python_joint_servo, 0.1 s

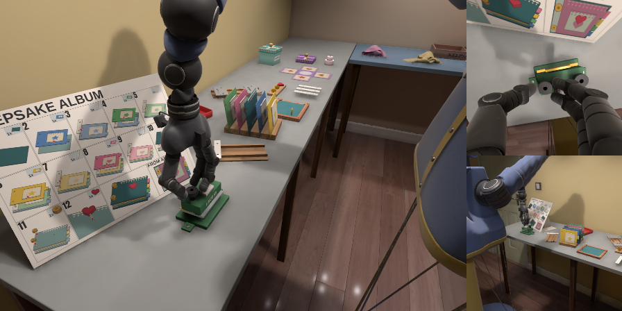R joints 121 0 -127 113 -46 15 -57, 607 120 96, 0 -1 -100, -24 -97 1, 27, tips 0 -26 176, 15 24 177, -15 24 178. Torso joints 661. Base. Camera 303 552 509, 36 -77 -54, -90 -43 1
arm.servo_j([2.103, 0.005, -2.223, 1.973, -0.800, 0.265, -1.003])
arm.gripper.move(0.027)
arm.move_thumb(0.000, -0.026, 0.176)
arm.move_index(0.015, 0.024, 0.177)
arm.move_middle(-0.015, 0.024, 0.178)
torso.move(0.661)
base.move(0.000, 0.000, 0.000)

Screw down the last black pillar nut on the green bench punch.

arm.servo_j([2.138, -0.023, -2.266, 1.980, -0.736, 0.275, -1.435])
arm.move_middle(-0.015, 0.023, 0.178)
